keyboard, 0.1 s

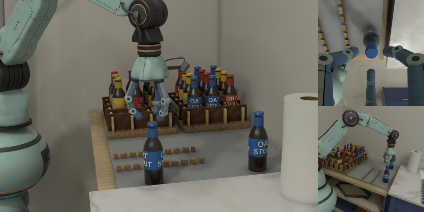R -28 306 1112, 0 100 1, -34 1 -94, 50, tips 0 -33 146, 28 16 147, -28 16 146. Base. Camera 511, -1 25 97, 100 3 0

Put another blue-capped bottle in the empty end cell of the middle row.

> f8 x3 thumb 0 6 0 index -5 -3 0 middle 5 -3 1
